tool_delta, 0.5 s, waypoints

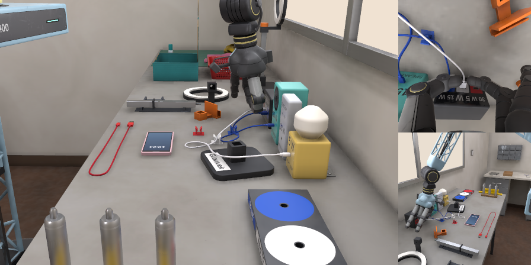R 154 309 1040, 18 98 7, -12 -5 99, 9, tips 0 -17 157, 30 121 160, 0 15 160, -30 123 159. Camera 351, 0 34 94, 100 -1 0

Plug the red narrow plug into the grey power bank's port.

R476506376500500500499t500500500i500503497m500500500r500503498
